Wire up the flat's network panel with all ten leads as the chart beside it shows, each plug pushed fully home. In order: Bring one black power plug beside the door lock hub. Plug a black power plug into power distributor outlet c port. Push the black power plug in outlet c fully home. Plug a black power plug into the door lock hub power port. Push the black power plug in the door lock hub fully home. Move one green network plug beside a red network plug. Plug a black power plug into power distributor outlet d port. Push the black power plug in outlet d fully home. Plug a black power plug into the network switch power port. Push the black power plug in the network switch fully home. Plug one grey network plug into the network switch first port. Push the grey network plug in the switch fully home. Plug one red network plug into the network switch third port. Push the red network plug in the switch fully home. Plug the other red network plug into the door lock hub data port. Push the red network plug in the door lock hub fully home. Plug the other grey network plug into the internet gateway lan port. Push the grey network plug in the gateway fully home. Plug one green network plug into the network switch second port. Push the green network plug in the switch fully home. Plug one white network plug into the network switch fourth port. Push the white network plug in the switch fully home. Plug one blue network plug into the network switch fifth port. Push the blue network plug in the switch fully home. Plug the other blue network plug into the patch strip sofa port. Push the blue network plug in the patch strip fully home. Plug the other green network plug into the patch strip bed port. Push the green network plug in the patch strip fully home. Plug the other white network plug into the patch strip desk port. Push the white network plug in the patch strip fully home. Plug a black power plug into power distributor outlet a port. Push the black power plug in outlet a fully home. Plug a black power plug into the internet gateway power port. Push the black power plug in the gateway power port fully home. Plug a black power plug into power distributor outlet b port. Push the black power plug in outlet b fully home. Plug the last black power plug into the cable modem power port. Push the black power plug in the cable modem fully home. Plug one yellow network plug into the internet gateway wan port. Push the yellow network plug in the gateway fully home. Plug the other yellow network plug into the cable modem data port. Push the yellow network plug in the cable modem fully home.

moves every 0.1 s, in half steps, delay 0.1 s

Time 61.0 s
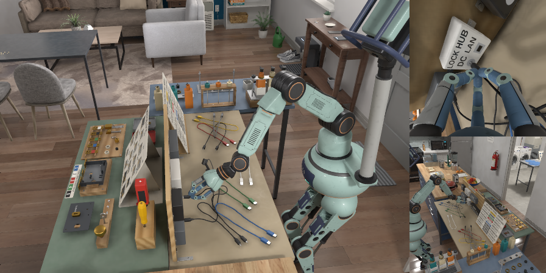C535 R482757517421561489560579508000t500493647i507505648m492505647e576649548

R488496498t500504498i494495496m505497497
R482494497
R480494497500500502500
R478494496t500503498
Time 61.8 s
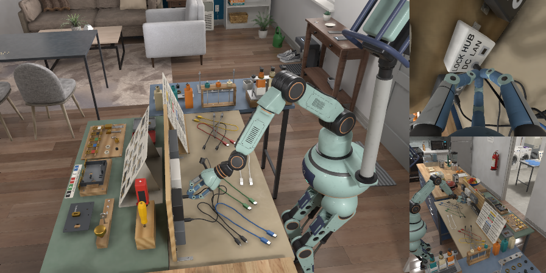C535 R480755516422561489561579508002t500497645i507509648m491508648e576649549

R476498496
Rt500503498i491490494m508491494
hold
Rm508490495
hold
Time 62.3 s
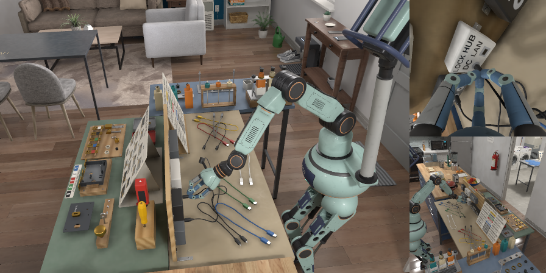C535 R479754516422562489561579508002t500498644i507510648m491510647e576649549

hold
R490502500500500502500
R502502502500500500500i490490495m509491495
R506502503t500497500i495493496m505494496
R508500501t500491501i504498498m498499498
R510496502t500487501i509502499m494502499
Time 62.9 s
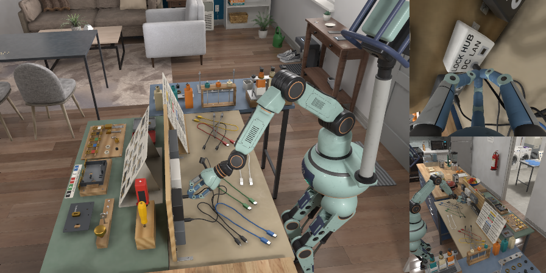C535 R480755517422562489562578509000t500495645i506506647m491506647e577648549

R510494502t500488501i509504500m493504500
R510492500t500493501
R514488500500498500500
R520480503502496498500
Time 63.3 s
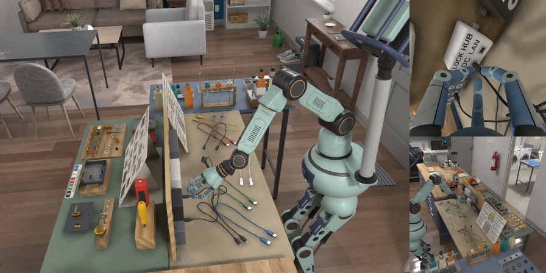C535 R482754517422562489561579508018t500483646i514509646m485508646e578646549

R527474507507490495500t500497500i503501500m497502500
R535470506516476491500t500497500i503501500
R541468509523462486500
R543470509517458474500
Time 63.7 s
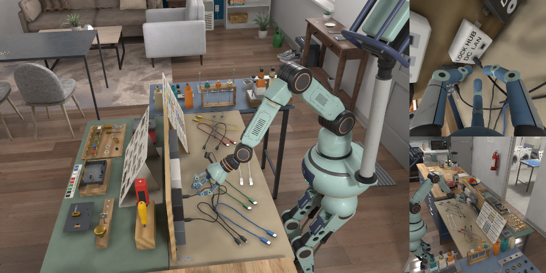C535 R488749518426565486563575519024t500480646i517510646m483510646e583640553

R544478514506462465500
R544486514502460462500
R542494513501456468500
R538498513504448476500
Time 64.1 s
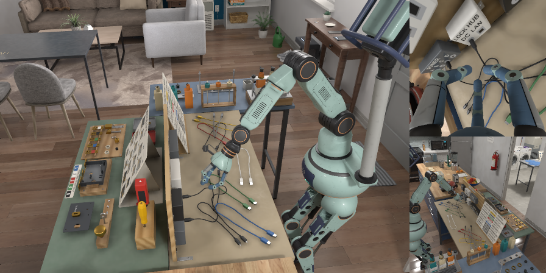C535 R499744520448581472568558545026t500479647i518510646m482511646e589632561

R534502512508444487500
R535504510510442491500
R535504510507440493500
R532504512501440494500
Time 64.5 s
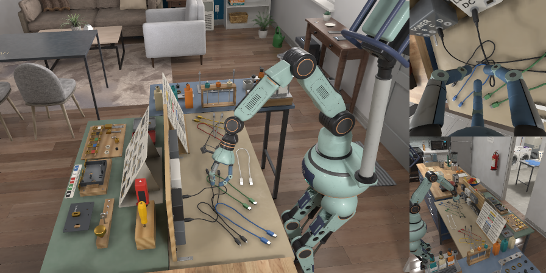C535 R509744522476588460546547576026t500479647i518510646m482511646e587632566

R533506510499440496500
R531508509496440497500
R533510510492440497500
R533514510489442496500
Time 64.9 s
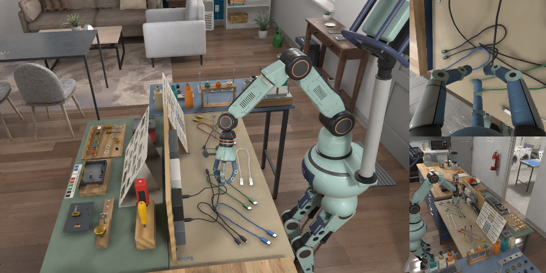C535 R516745524495588453513547587026t500479647i518510646m482511646e584634568

R531518509487444496500
R531524507483442495500
R530530505479444494500
R526538502475446494500
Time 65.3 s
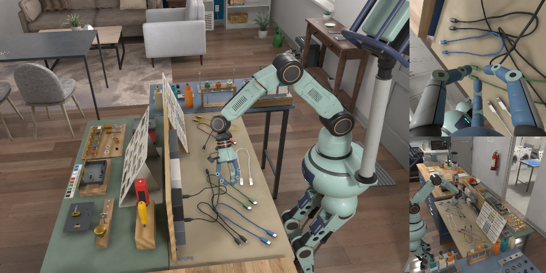C535 R525750525523582447473558577026t500479647i518510646m482511646e575643569

R522542500475450494500
R521546495479462492500
R520548491485476491500
R514540490493488495500
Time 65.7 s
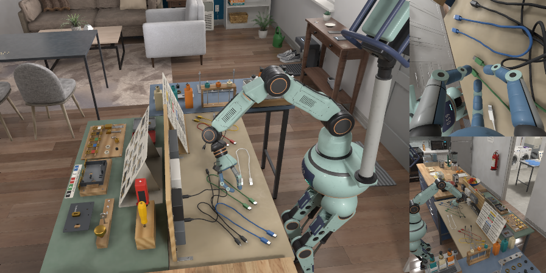C535 R530758525543572445455570556026t500479647i518510646m482511646e566654569

R507526493499496496500
R505514497
hold
R500500500500500500500
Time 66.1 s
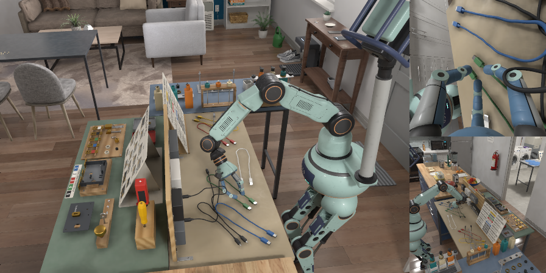C535 R532764524549568446455573551026t500479647i518510646m482511646e563660567

hold
R500500498
R506502491
R515504482
R523510473
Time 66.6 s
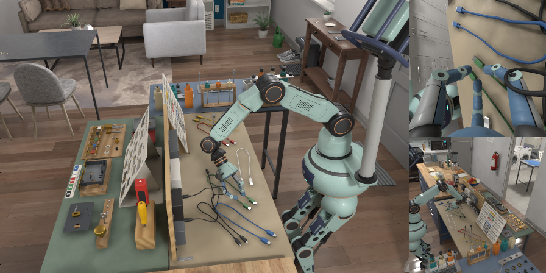C535 R533764522549568446455573551026t500479647i518510646m482511646e563660567

R523516472
R518522477
R513526484
R508524491
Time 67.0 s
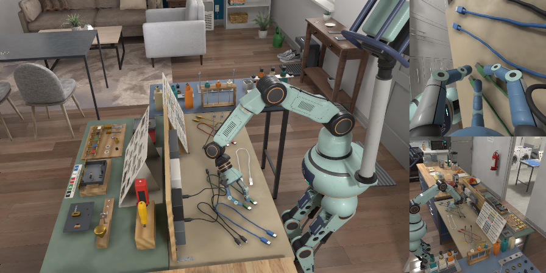C535 R538769517549568446455573551026t500479647i518510646m482511646e563661563

R503520496
R502516498
R500510498
R500506500
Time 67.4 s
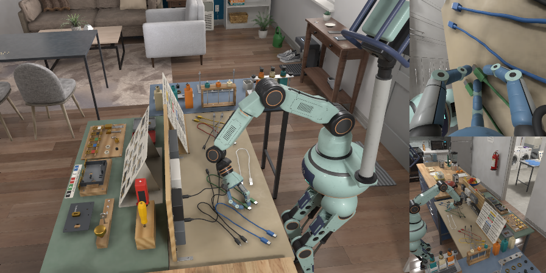C535 R539772516549568446455573551025t500479647i518509646m482509646e562662562

Ri501502501m500502501
Rt500505500i497500501m503501501
R502504498m503501501
Rt500505500i496500501m504500501
Rt500505500i495500501m504500501
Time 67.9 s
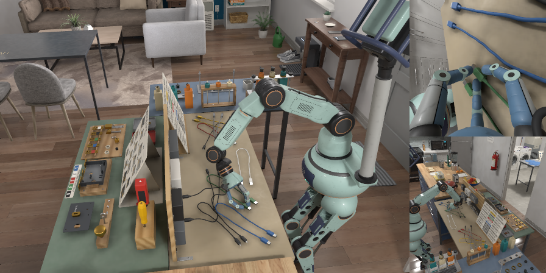C535 R539772516549568446455573551019t500483647i516507646m484507646e562663562

Rt500505500i495500501m504500501
Rt500505500i500502500m500502500
Rt500505500
Rt500505500
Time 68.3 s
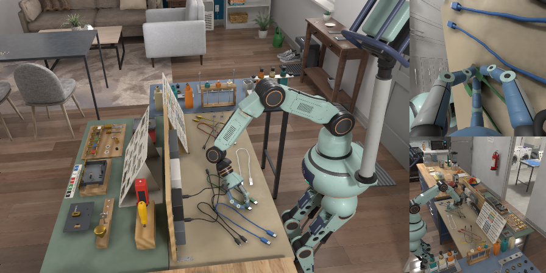C535 R539772516549568446455573551012t500488647i514505647m486506647e562663562

Rt500501500i498501500m502502500
Rt500504497i491497496m508497497
Rt500509494i484493492m515494493
Rt500513492i481491489m519492490
hold
Rt500510495
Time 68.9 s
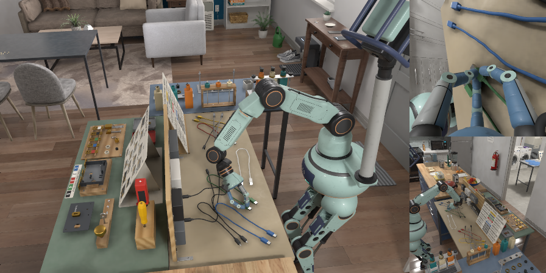C535 R539772516549568446455573551007t500493645i513504646m487505646e562663562

hold
Ri481493490m518493490
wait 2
R500498500
R500496502
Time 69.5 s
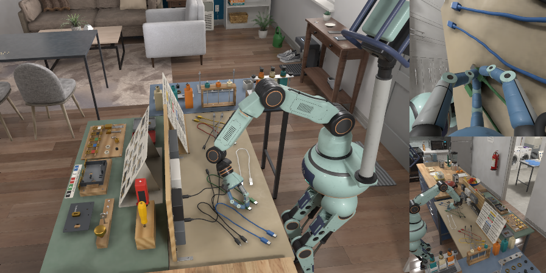C535 R539772516549568445455573551007t500494645i513504646m487505646e562663562

R500490502
R500484500t500507495i480493488m519493489
R500478500
R500472500
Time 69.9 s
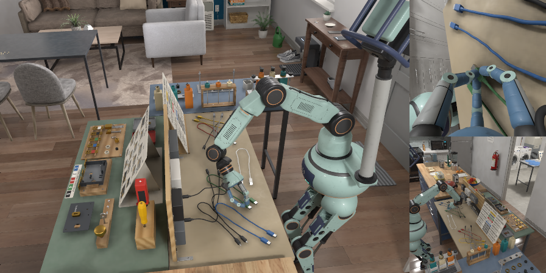C535 R539769516549568446455573551006t500495644i512505646m487505646e563660563

R498466502500500502500t500506497
R497460504499500506500t500508496i482492490m517493490
R490444512499504508500
R484428522500510510500
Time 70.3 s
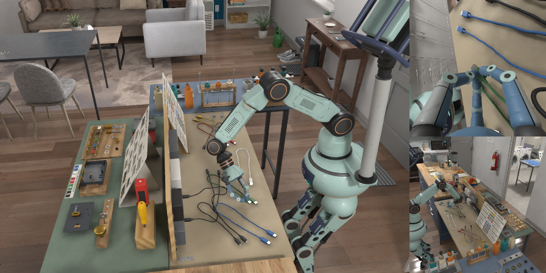C535 R538761517546569445453572551005t500495644i512505646m487505646e566656564

R478430531505528507500
R473442538510546502500
R469456541510556500500
R468468545511558498500
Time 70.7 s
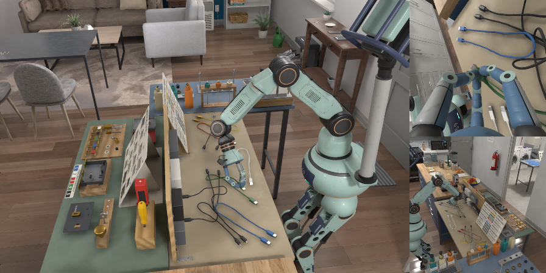C535 R531747525525574438469567568005t500495644i513505646m487505646e578640571

R468478547511558494500
R468484545509556493500
R468488545507556493500
R470492546505556493500
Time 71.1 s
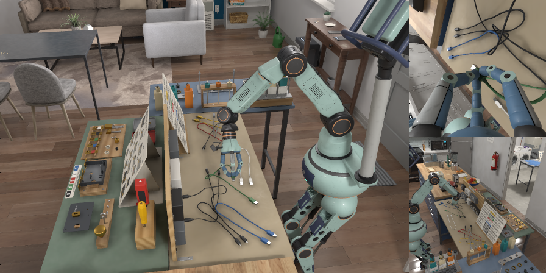C535 R523743535501578437504562578005t500495644i512505646m487505646e585633576

R470494548505558493500
R472496546505556493500
R470496546504556490500
R472498546501556492500
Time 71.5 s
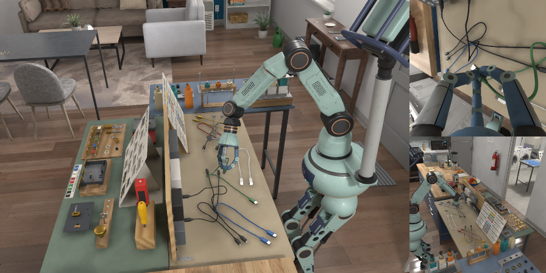C535 R517742544482580443537559572005t500495644i512505646m487505646e589630579

R472500548501558492500
R472500548499558492500
R472502548497558493500
R473502548497556493500
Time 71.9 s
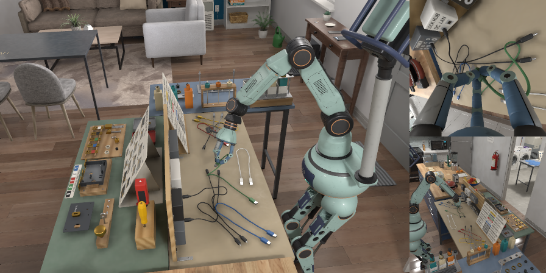C535 R510742555465582454568556548005t500495644i513505646m487505646e592628580

R473504550497556493500
R473504550497558495500
R473504550496558497500
R473504552496558497500
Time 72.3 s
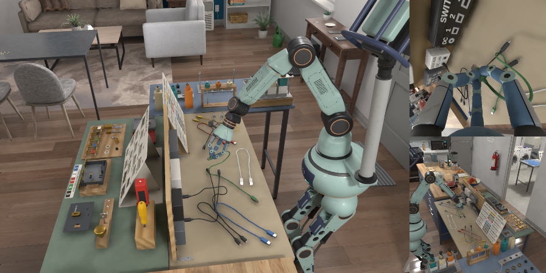C535 R504743567452582470584553512005t500495644i513505646m487505646e593627581

R474506556502556500500
R471506560511554504500
R473508562527546509500
R473510562537540510500
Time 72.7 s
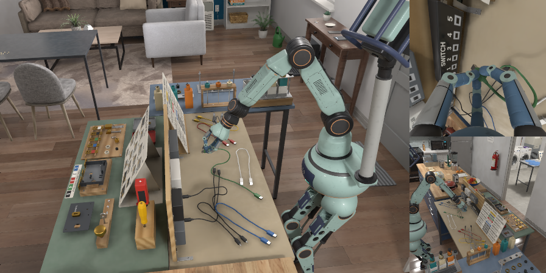C535 R497744583442582501580556479005t500495644i513505646m487505646e591628580

R475508565527544511500
R476510567510552510500
R478510567500556512500
R482510568495556515500
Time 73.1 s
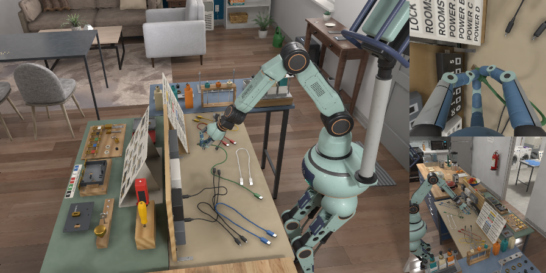C535 R493746597442577528566564461005t500495644i513505646m487505646e587632578

R484510570495556517500
R487512573495556517500
R493514578497556518500
R498514581497554518500
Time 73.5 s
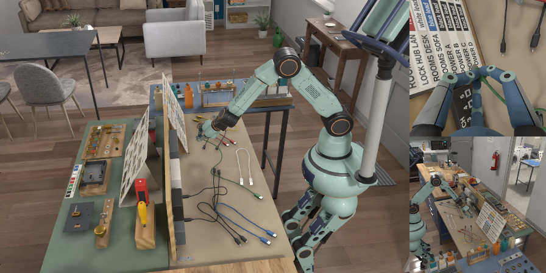C535 R490748613450572548535568436005t500496644i513505646m487505646e580637580

R506514584499554518500
R517516588501554516500
R537520590502554514500
R558520587502554513500
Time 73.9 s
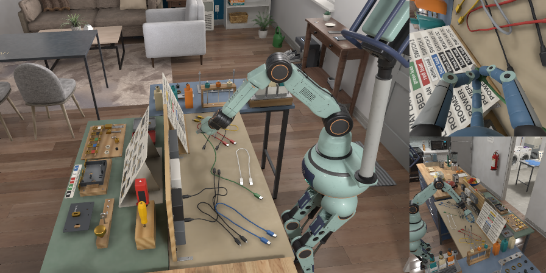C535 R493752633465566566497570428005t500496644i513505646m487505646e573644584

R578520576503548507500
R592520565504540501500
R603522550501530492500
R610522533500520486500
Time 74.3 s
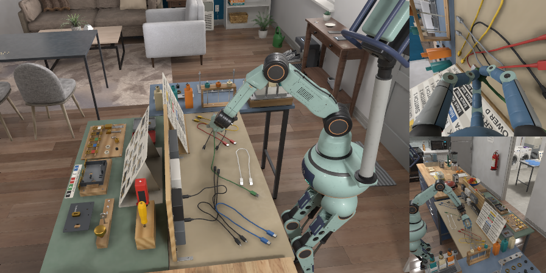C535 R512756649486564576471570435005t500496644i513505646m487505646e571647589

R612524511497510479500
R611526493496506477500
R596528474496500477500
R576530460496496477500
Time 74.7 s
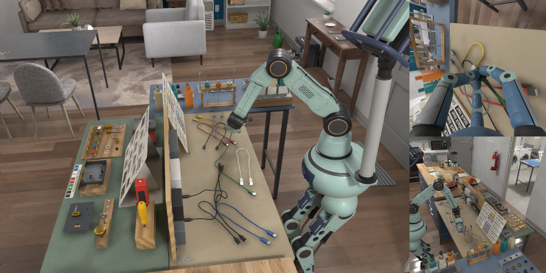C535 R537762651501566575476573436005t500496644i513505646m487505646e575644592

R552530458495494481500
R532530465496494485500
R521528475498494489500
R511526482497496491500
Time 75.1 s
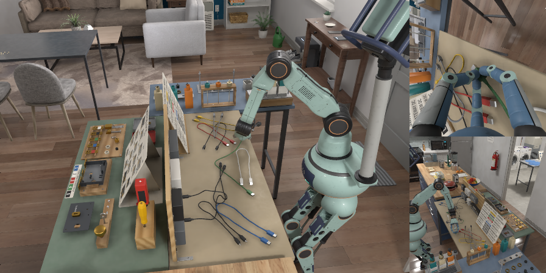C535 R547768642506567574489574433005t500496644i513505646m487505646e574644589

R506520491497498493500
R503516494499500496500
hold
hold
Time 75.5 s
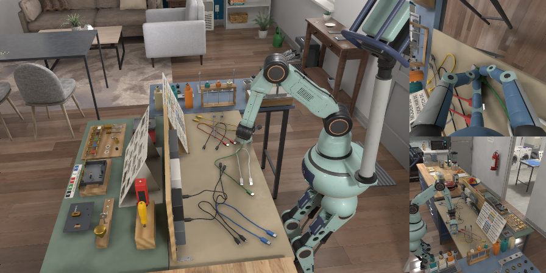C535 R549772640508568573493573433005t500495644i513505646m487505646e571647588

R500502500
hold
Rt500506497i486494492m513494493
Rt500502499i495498498m505498498
Rt500499500i501501500m499501500
Rt500497500i503502500m497502500
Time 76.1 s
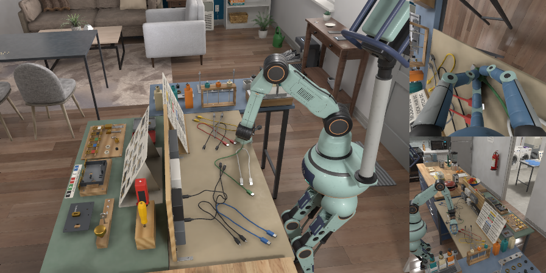C535 R549772640508568573493573432008t500495644i514505647m486506646e571647588

Rt500495500i504502500m496502500
Rt500486502i506505500m493505500
Rt500484502i506506500m494506500
Rt500484502i505507500m495507500
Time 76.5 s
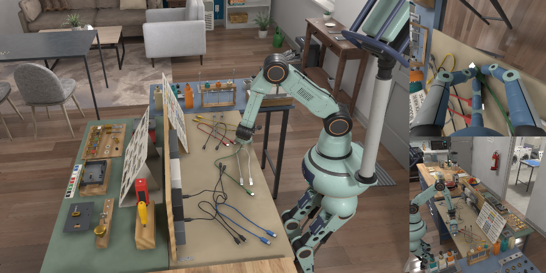C535 R549772640508568573493573432019t500485645i517507646m482507646e571647588

Rt500491501i504507501m496507501
R498498498t500500501m496507502
R499492494t500504500i504507502
R498484486m497506502
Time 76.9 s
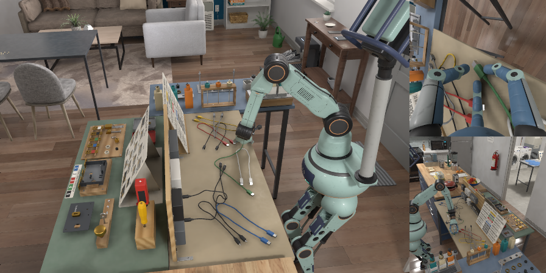C535 R549771640508568573493573432033t500476647i521512646m478513646e572646588

R498474477i502504501
R496460465t500501500i498498500m503497500
R493450448500502500500i496496499m504495499
R481446424500506500500
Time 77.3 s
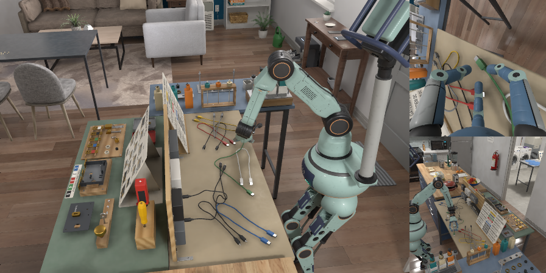C535 R548763632508568573492573432032t500478646i521513647m479513647e577640582

R468450405500508500500i498497500m503497500
R455466393500508500500
R444482387498510498500
R438490388498510498500
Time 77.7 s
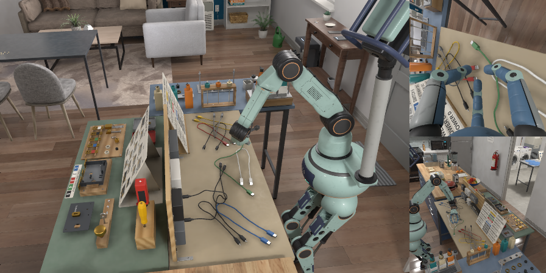C535 R540755612511568572489573433027t500478646i519511647m481511647e579638573

R438494388500510500500
R438496386500510500500
R438500388500510500500
R442508399500508500500
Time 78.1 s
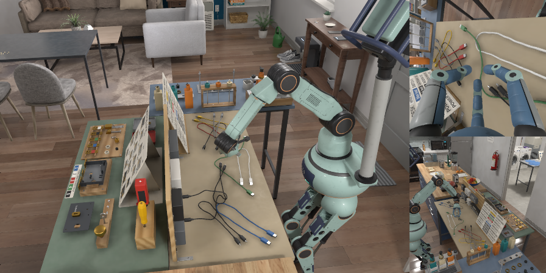C535 R527753587517568571484573434027t500478646i519510647m482510647e574646562

R450518414500506500500
R465532445
R480544472498502502500
R491542492
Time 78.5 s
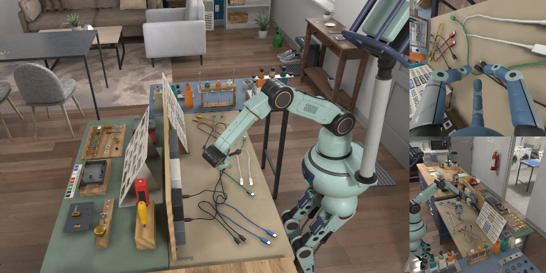C535 R517758571520568571481573435027t500478646i519510647m482510647e567659552

R498530502500500500500
R499516504
hold
hold
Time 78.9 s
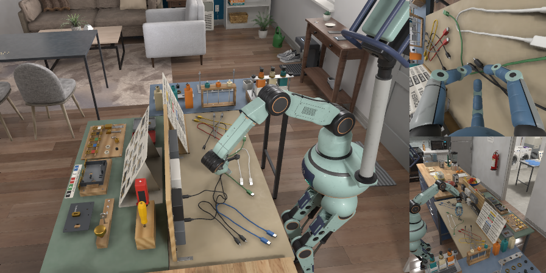C535 R517764571521568570481573435027t500478646i519510647m482510647e565664551

hold
R506500511489496502500
R510498524479492505500
R512498535473488505500
R514504539471486505500
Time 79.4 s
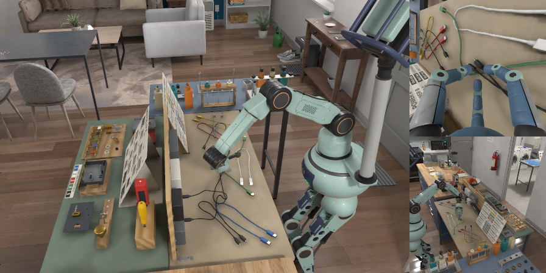C535 R518764573517574566482568429027t500478646i519510647m482510647e567659554

R514510537468486507500
R511516532468486507500
R506520521473488505500
R504520513479492505500
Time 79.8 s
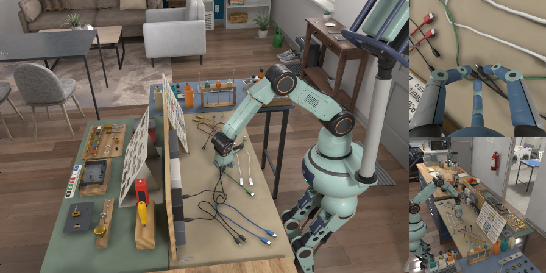C535 R520767581506589546489546412027t500478646i519510647m482510647e573646566

R501516506483494503500
R502512502489496502500
R504510501494498499500m499502501
R504508501m497504502
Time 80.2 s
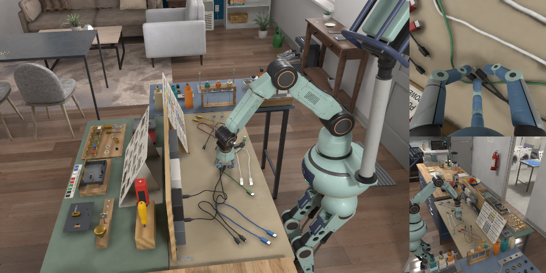C535 R521770582502593537491537408025t500478646i519510647m484508645e574645568

R506508499500500500500
R511510498m494506503
R517508497m493507503
R519506495m496505502
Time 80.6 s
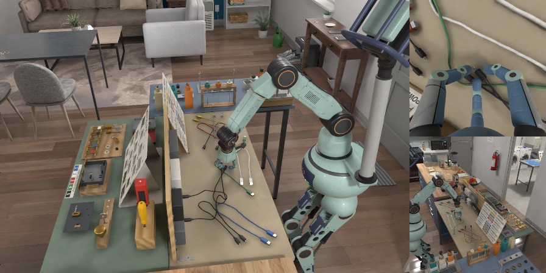C535 R523772582502593536491536407027t500478646i519510647m482510647e574644568

R519500493m500501500
R519500493m502500500
R515502496
R506500499m502499500
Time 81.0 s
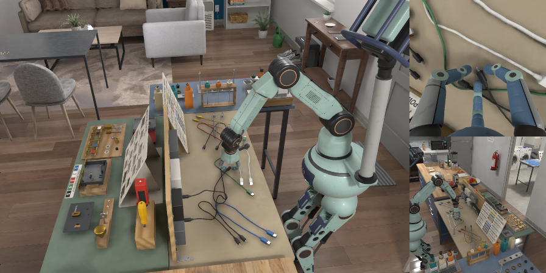C535 R527772580502593536491536407028t500478646i519510647m480512647e575643567

R500486500
R494472501502500498500
R490468498511500498500
R489476492518500499500
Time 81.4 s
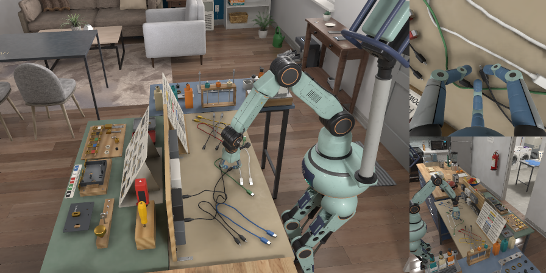C535 R527769581503593537492537407027t500478646i519510647m482511647e577641568

R478482484527500498500
R469488480535500496500
R463494479537500496500
R463500479535500498500
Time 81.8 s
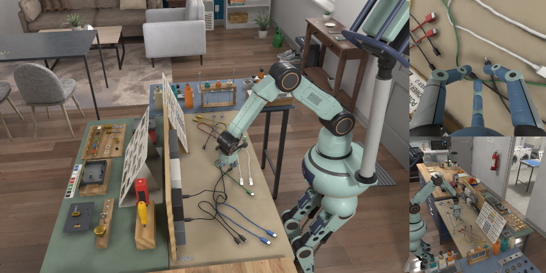C535 R522764578505584554493554416027t500478646i519510647m482511647e574646561

R469502482531500499500
R476504488525500498500
R487502494514500498500
hold
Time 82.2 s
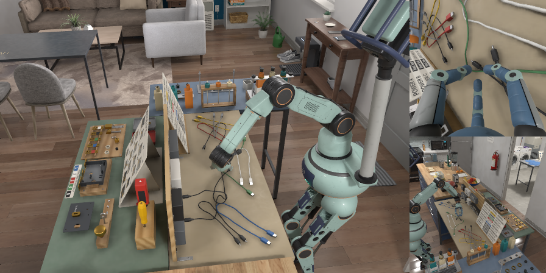C535 R515763575506570571494572430027t500478646i519510647m482511647e568658553

R500500500
hold
R500500502t500501500i498499499m502499499
R502500513i499500500m500500499
